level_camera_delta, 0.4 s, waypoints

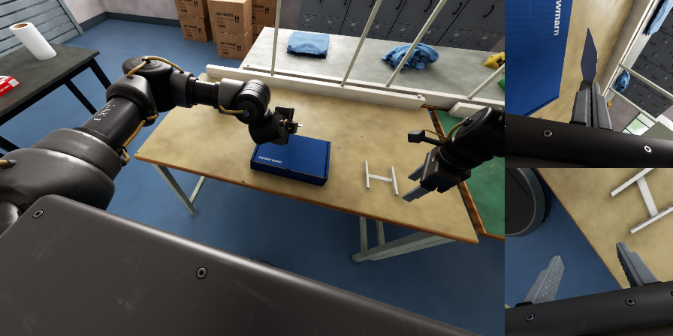R 442 449 240, 0 100 -1, 59 1 80, 70. L 137 449 489, 47 56 68, 13 -81 57, 0. Base. Head 17 56. Camera 622, 0 83 56, 100 0 0

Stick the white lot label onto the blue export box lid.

R500500500 L554502443500506500499 B500500500 E498500
